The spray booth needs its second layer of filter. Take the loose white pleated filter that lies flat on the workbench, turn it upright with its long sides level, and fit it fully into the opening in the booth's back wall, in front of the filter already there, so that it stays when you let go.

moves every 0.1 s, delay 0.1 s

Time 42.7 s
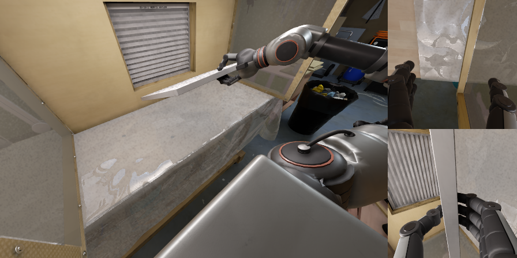C543 R528548388440553560537585462015t500480645i523512645m500512645r477512645e633530306 L365561291500600500576500564126t500576645i523426647m500426647r477426647e362516209

R479471521498505497500
R481478521499504498500
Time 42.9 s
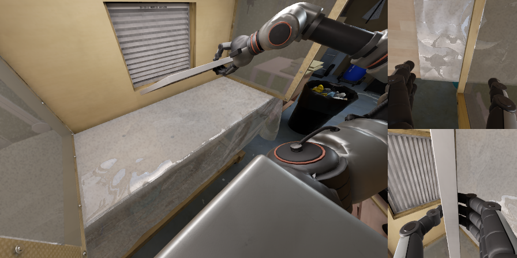C543 R523541393444556561538583458015t500480645i523512645m500512645r477512645e628528317 L365561291500600500576500564126t500576645i523426647m500426647r477426647e362516209

R483484520500503499500
R487489517500502500500t500524488i500494499r500494499
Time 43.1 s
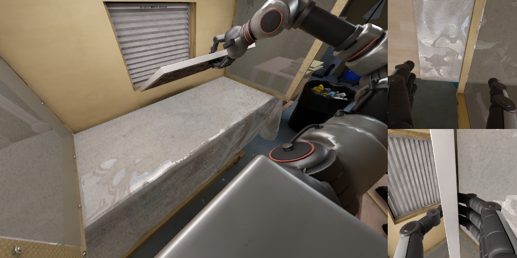C543 R519537398447559561538581455015t500480645i523512645m500512645r477512645e623530327 L365561291500600500576500564126t500576645i523426647m500426647r477426647e362516209

R489493513
R492495508
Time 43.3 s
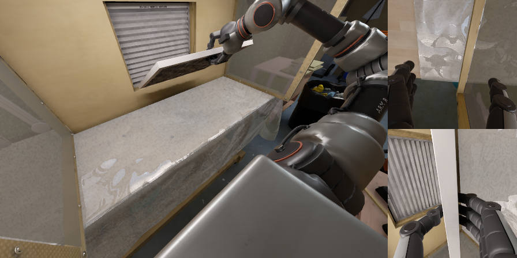C543 R517536401448560561538580454015t500480645i523513645m500513645r477513645e619530332 L365561291500600500576500564126t500576645i523426647m500426647r477426647e362516209

R495496504
R498498502i500492497r500492498
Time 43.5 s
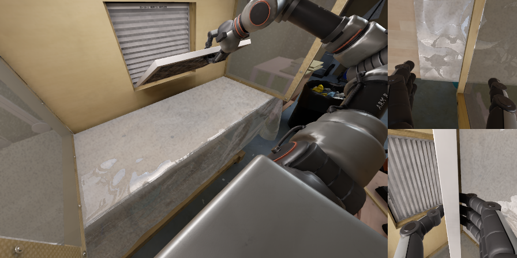C543 R515535403448559562538581454015t500481645i523513646m500513645r477513645e617527333 L365561291500600500576500564126t500576645i523426647m500426647r477426647e362516209

hold
hold
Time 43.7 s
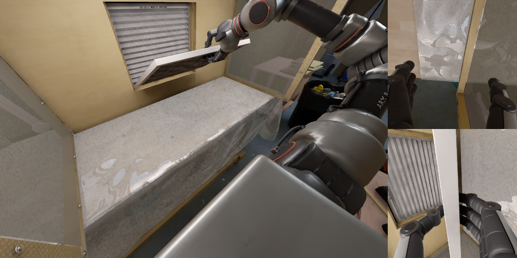C543 R515535403448559562538581455015t500481645i523513645m500513645r477513646e617526333 L365561291500600500576500564126t500576645i523426647m500426647r477426647e362516209

R500499500
R499499500501500501500
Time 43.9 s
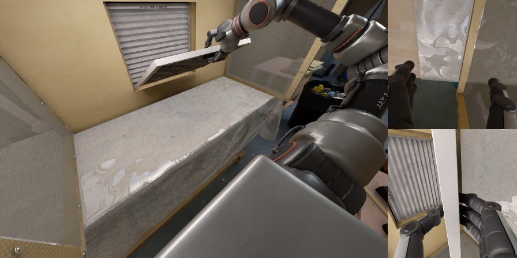C543 R515535403448559562538581455015t500481645i523513645m500513645r477513646e617526333 L365561291500600500576500564126t500576645i523426647m500426647r477426647e362516209

R498501501
R497504503
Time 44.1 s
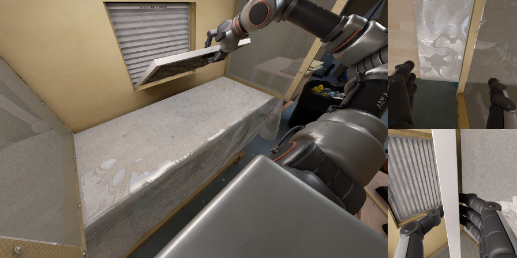C543 R515535403448559562537581455015t500481645i523513645m500513645r477513646e617526333 L365561291500600500576500564126t500576645i523426647m500426647r477426647e362516209

R495508505
R493512507501499501500
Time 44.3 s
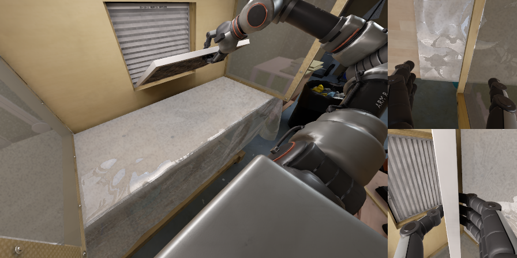C543 R514536404448558562537581455015t500481645i523513645m500513645r477513646e616526334 L365561291500600500576500564126t500576645i523426647m500426647r477426647e362516209

R490515509
R489516510500500501500
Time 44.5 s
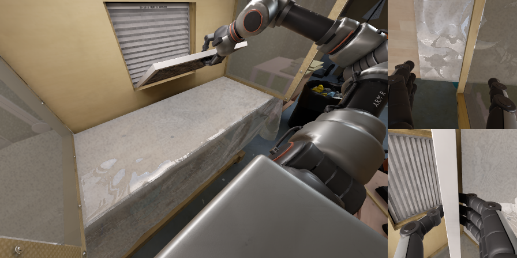C543 R512539406447558562537581455015t500481645i523513645m500513645r477513646e616526335 L365561291500600500576500564126t500576645i523426647m500426647r477426647e362516209

R490513510500500501500
R491509509
